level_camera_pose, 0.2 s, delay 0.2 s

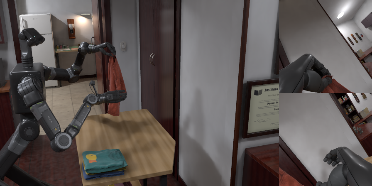R -147 547 1782, 31 20 93, 94 -19 -27, 57, tips 15 11 124, 21 83 126, 4 83 125, -12 84 122, -27 83 111. L -184 329 1964, 76 61 -21, -62 79 5, 0, tips 18 -39 124, 22 -52 126, 4 -48 124, -12 -47 122, -28 -49 110. Base. Camera 834, -1 30 96, 100 3 0
R463637695531520593594481473057t500500500i500500500m500500500r500500500l500500500 L454582741576561479438579505000t500500500i500500500m500500500r500500500l500500500 B500500500

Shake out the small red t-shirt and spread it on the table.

R464626703504518598599490497057l499503499 Lt503462478i496526487m501508495
